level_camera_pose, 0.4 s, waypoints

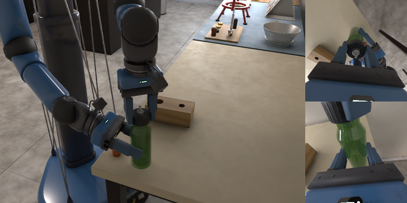R -21 505 580, 91 28 -30, -32 1 -95, 53. L -23 409 579, 0 100 0, -95 0 -30, 46. Base. Camera 1427, 1 54 84, 100 -2 0
R495626395591528470468501405053 L494602395500600500405500470046 B500500500

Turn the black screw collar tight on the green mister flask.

R495626395591527469467500405043 L494602395501600501405501469058 B500501500
